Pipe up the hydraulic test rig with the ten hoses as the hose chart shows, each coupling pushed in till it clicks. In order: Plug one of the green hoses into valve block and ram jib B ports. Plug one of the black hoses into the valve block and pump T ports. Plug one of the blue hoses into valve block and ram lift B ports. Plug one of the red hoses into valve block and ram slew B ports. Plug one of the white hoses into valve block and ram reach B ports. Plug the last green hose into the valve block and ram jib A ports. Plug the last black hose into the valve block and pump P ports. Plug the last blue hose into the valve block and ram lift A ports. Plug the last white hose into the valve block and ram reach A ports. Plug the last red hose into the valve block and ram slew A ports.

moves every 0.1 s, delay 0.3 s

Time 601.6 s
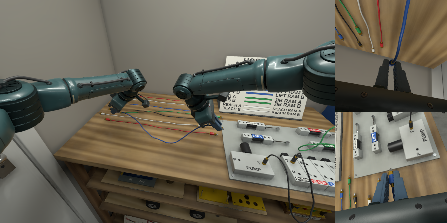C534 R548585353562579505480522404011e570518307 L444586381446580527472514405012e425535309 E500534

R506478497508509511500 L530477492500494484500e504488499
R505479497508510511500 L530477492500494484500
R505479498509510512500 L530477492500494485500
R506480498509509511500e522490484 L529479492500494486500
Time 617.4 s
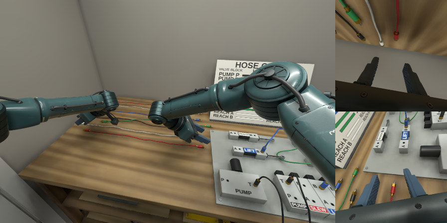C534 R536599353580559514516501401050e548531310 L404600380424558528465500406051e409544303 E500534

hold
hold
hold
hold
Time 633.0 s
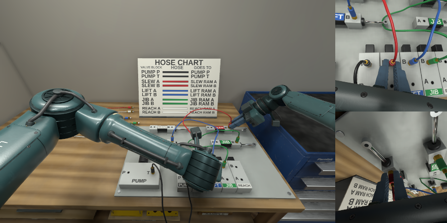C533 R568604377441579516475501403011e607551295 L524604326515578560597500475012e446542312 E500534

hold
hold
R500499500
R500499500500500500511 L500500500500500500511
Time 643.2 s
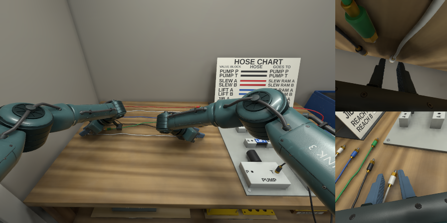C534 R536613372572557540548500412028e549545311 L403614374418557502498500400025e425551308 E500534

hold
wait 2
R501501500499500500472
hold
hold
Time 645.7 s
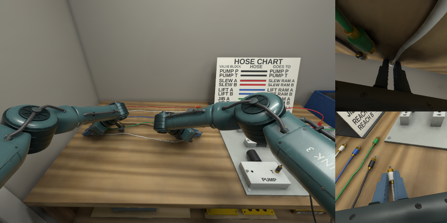C534 R534612372572557539548500413011e548545311 L405614373418557502498500400011e426551309 E500534

R503458494501508513500 L526462497503498489500
R507460493502509516500e530470498 L530461497504497486500
R509466493502509516500e531472495 L533463496505497485500
R511470493501509516500 L532466496505497484500
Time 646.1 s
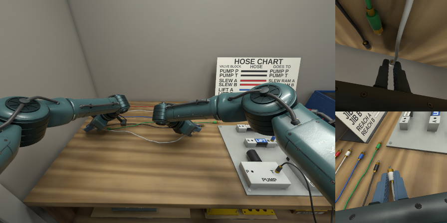C534 R533602371569562537545504411011e551538312 L410605373422562502499502400011e423544308 E500534

R511472493501510516500 L532469497505497483500e493480495
R512474494501510517500 L531471497505496483500e495481495
R512475494501509517500 L531472497505496483500
R512476493502509516500 L530473497505497483500
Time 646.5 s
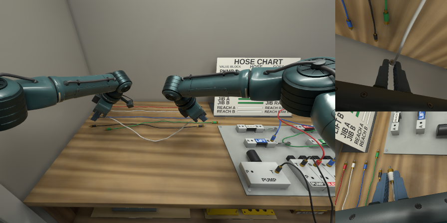C534 R537585368555578530528516406011e568525309 L426587371440580505505510401011e418531306 E500534

R512477493502509516500 L530474497505497483500
R513477494501509516500 L529474498505497483500
R513478494501509515500 L529475498505497484500
R510482495501507513500 L523481498504497487500
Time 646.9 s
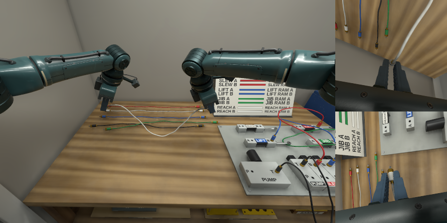C534 R542574365537589526510524403011e583521304 L439575370462592510513516402011e416525304 E500534

R507488497501505509500 L516487499503498490500
R504494499500503505500 L508493499
L503498500500500498500
hold
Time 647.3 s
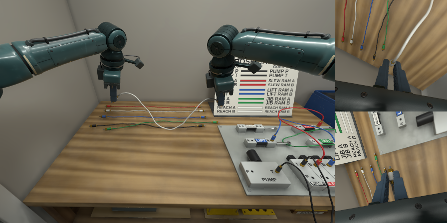C534 R546565363522595524495525403011e591520301 L450566369480597514521519404011e414523303 E500534

hold
hold
hold
R500501500
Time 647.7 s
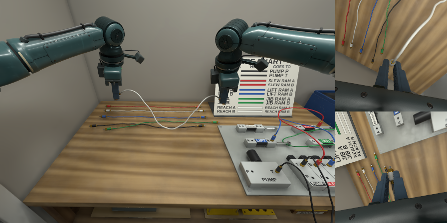C534 R547564362518596523491525404011e593520299 L452564369485598515522518404011e414523303 E500534

L499501500
hold
hold
hold
B500499499
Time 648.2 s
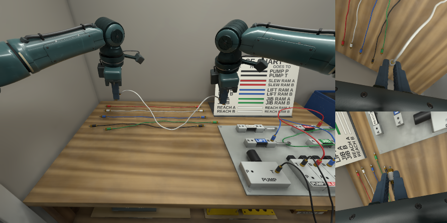C534 R547564362518596523491525404011e593520300 L452564369485598515522518404011e414523303 E500534

B501495495
B502490489
B503484483
B504479478
B505474474
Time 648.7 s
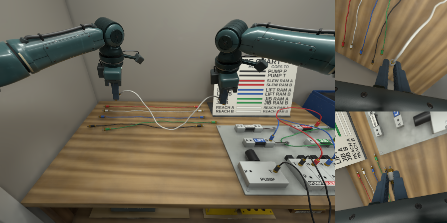C534 R548564362518596523491525404011e593520300 L452564369485598515522518404011e414523303 E500534

B505470471
B505468468
L501499499 B505466465
B506465463
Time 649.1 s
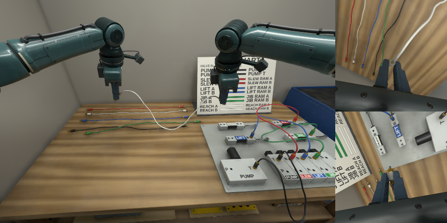C534 R548564362518596523491525404011e593520299 L452564369485598515522518404011e414523303 E500534

B506464463
B506465464
B505466466
B505468468
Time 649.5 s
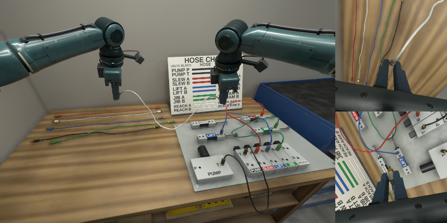C534 R547564362518596523491525404011e593520299 L452564369485598515522518404011e414523303 E500534

R499500499 B505471470
B504475474
B504480479
B503485485
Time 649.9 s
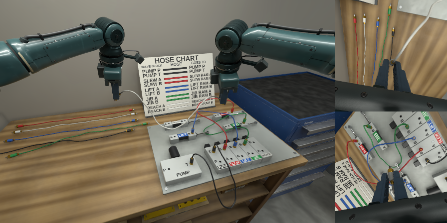C534 R547564362518596523491525404011e593520299 L452564369485598515522518404011e414523303 E500534

B502490490
hold
hold
hold
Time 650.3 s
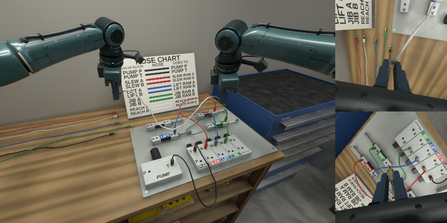C534 R547564362518596523491525404011e593520299 L452564369485598515522518404011e414523303 E500534

hold
hold
hold
hold
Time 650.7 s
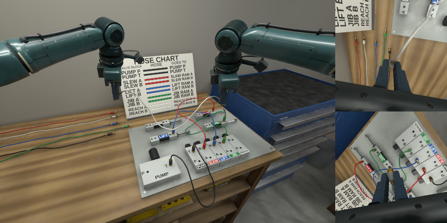C534 R547564362518596523491525404011e593520299 L452564369485598515522518404011e414523303 E500534

R503502498500502504500 L507502503501498496500
R507504497501505509500 L516505505502497492500
R511506495501507513500 L524507508502496488500
R512507494502508515500 L528508510503494486500
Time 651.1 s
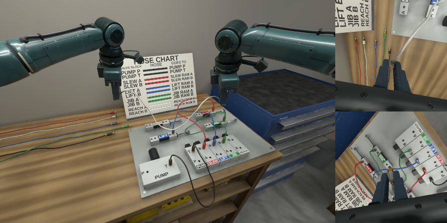C534 R548565362516596523489525404011e594520299 L453564370487598516524518405011e414524303 E500534

R513508494502509516500 L529509510503493485500
R513509494501509516500 L529511510503494484500
R513510494501509516500 L529512511503494484500
R513511495502509517500 L529512511503494485500e502512502
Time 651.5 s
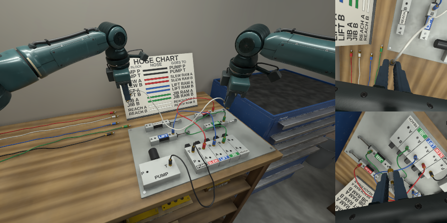C534 R552567360501597524475524406011e602524295 L463567373502598519533517407011e415527304 E500534

R514512495502509517500 L529514510503494485500
R514513494502509516500 L529516510504493485500
R513516495502508516500 L529519511504493484500
R513521495502508516500 L528523511503494485500
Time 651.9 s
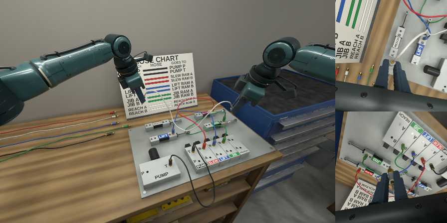C534 R558572358480594528457517411011e614531286 L476572378523594524545512411011e417533306 E500534

R514529495501509515500e517515473 L526530510503495486500
R513535495501508514500e514514476 L523535508503495488500
R508533497501505510500e508512483 L514533505502497492500
R504527498501502505500 L506525502501499496500
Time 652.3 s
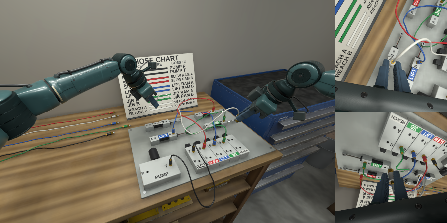C534 R564582355460585534441505419011e625541272 L489584383543584532556503417011e418545307 E500534

R501515499 L501513501
L500504500
hold
R500500500
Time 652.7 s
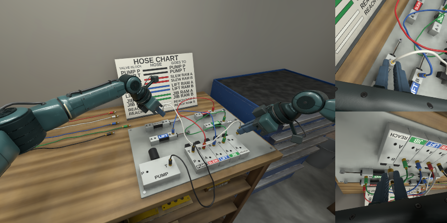C534 R566593354453580537437500422011e628544267 L494594384549580535559500419011e419552307 E500534

hold
R499503501 L502503501
R497509503 L505508503
R495513505 L507511504
R495513504 L507511504
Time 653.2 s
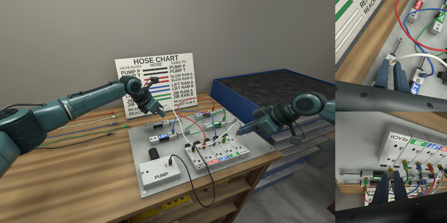C534 R566593354453580537437500422011e628544267 L494595384549580535559500419011e419552307 E500534

R498510503 L505510503
R499507501500501500500 L502507501
R500506500 L500505500
R500505500 L500505500
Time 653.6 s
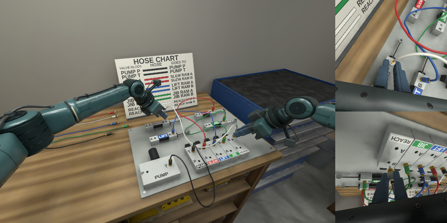C534 R565598356453580537438500422011e626546270 L496599386549580535559500419011e424554308 E500534

R500505500 L500505500
hold
hold
R500507500 L500507500e500498500
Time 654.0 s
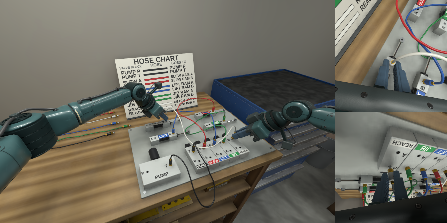C534 R565601356454580538437500422011e626547270 L497601387549580535559500419011e424556308 E500534

R500512500 L500512500e501501500
R500516500 L500515500
R500518500 L500518500
R500518500 L500518500
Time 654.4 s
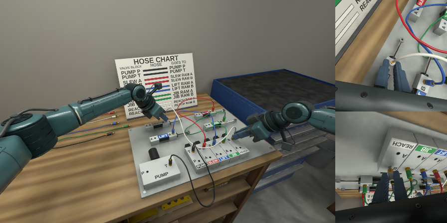C534 R565601357453580538437500422011e626547271 L497602387549579536559501419011e424555308 E500534

R500515500 L500517500
hold
R500513499 L500513500
R500507499 L500506500
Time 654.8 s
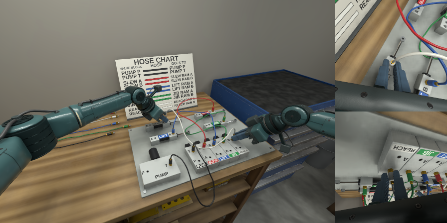C533 R565603357452579540437501423011e626548271 L497604387550578537559501419011e424556308 E500534

R500500499 L500500500
R500499499 L499498500
hold
hold
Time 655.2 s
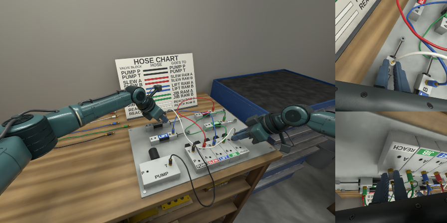C534 R565602356453579538437500423011e626548270 L497603386549580535558500419011e424556308 E500534

R500500500 L500499500
R500500500500500500511 L500500500500500500511
hold
hold
hold
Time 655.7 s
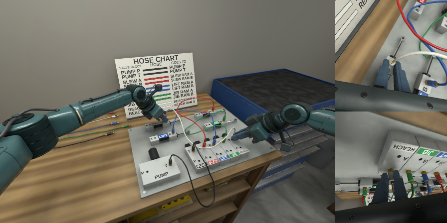C534 R564602356454580538437500422011e626547270 L497603386548580535558500419011e424555308 E500534

R501499500 L499499499
R506490496 L495491496
R511479491 L490481493
R514467488e509487483 L486470490
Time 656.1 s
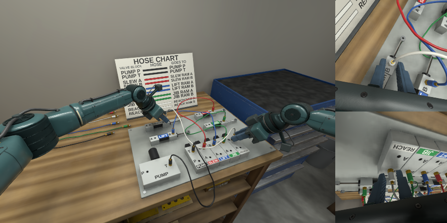C534 R564602356454580538437500423022e626548270 L497603386549580535558500419022e424555308 E500534

R514460488500500499528 L484464489500500501528
R507460489500498496500 L482462490499501502500
R499464491501495493500 L480464490498502504500
R493472493502492490500 L474471489497503509500e487476496
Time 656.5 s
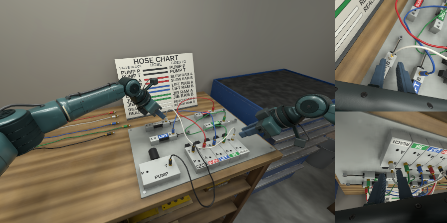C534 R570589352454580538437501423027e629543264 L491591382548580535559501419027e416550306 E500534

R488481494503491488500e498492505 L468478487496504513500e489476495
R486486495503490486500 L465483487496505514500e490480495
R485488495502490486500 L465487488496505514500e492483495
R485489495503491487500 L466487488496505514500
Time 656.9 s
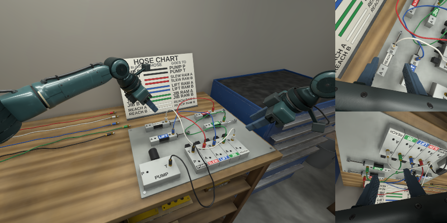C534 R568577348462585537446512417050e629539265 L480578377539587530555505417050e410541304 E500534

R486491495503491487500 L466489488495505514500
R485489496503490486500 L466488488495505514500
R485490496503490486500 L465489488496504515500
R485491496503491487500 L465489489496504515500
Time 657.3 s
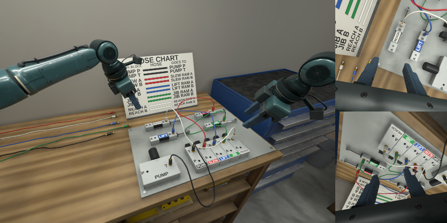C534 R563572346474589536460524412050e626536269 L466573372524594524548510413050e407535302 E500534

R485492495503491487500 L466489488496505514500
R485492496503490486500 L467490489496505514500e495485494
R485492496503490487500 L467491489496504514500e495487494
R488493497502492489500 L473492491496504512500
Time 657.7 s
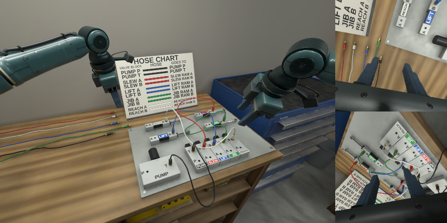C534 R556568344489592538482536409050e621531278 L449567366502599516538514408050e404528299 E500534

R492495498501495492500 L481494493497503508500
R496498499 L490497497499501504500
R499500499500499499500
hold
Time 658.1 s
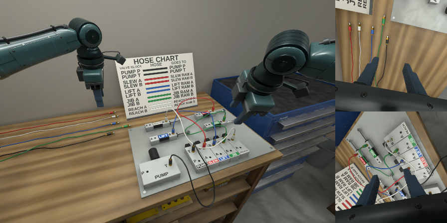C534 R551564342500591541499541409050e615527283 L438564362486598511530515406050e402524297 E500534

hold
hold
B499505505
B497512514
L498500500500500500500 B495519523
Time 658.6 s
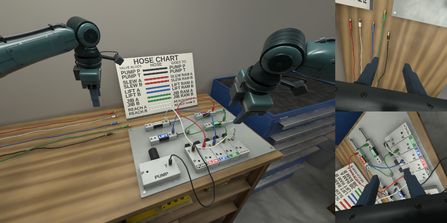C534 R550564342500591541501541409050e615527284 L437564362485598511530515406050e402524297 E500534

R497499500 B493525529
B492529534
B491531536
B492529534
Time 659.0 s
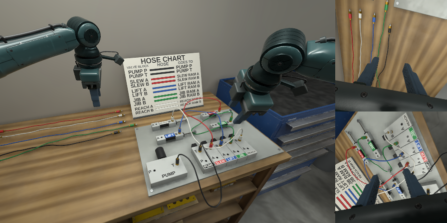C534 R550564342500591541501541409050e615527284 L437564362485598511530515406050e401524297 E500534

B493526530
B494520524
B496513516
hold
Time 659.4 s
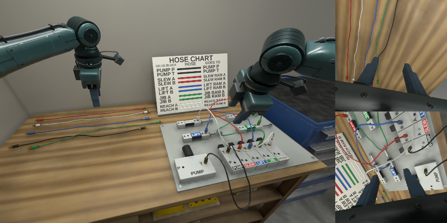C534 R550564342500591541501541409050e615527284 L437564362485598511530515406050e402524297 E500534

hold
hold
hold
hold
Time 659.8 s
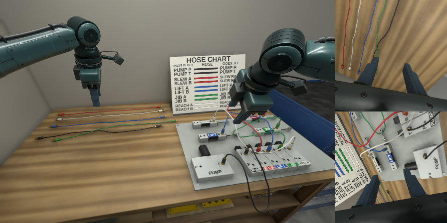C534 R550564342500591541501541409050e616527284 L437564362485598511530515406050e402524297 E500534

hold
hold
L490504500498500504500
L478509499496501508500
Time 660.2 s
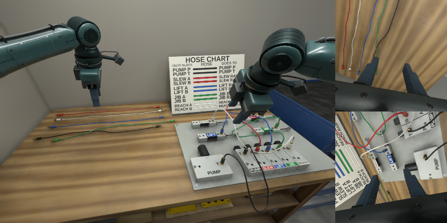C534 R550564342500591541501541409050e615527284 L437564362485598511530515406050e402524297 E500534

L468514499495501512500
L461516499494501515500
L459517499493501516500
L459518500493501516500
